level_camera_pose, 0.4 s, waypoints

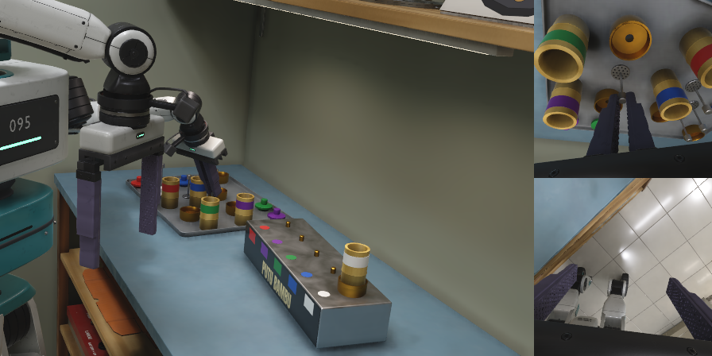R -164 376 879, 0 100 0, -38 0 -92, 128. L -84 562 1693, 27 88 39, -82 0 57, 11. Base. Camera 637, 3 29 96, 100 -9 0
R459594470500600500462500408128 L479640673527588539418500557011 B500500500

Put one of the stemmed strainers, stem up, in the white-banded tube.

L485622670528588539419500558000
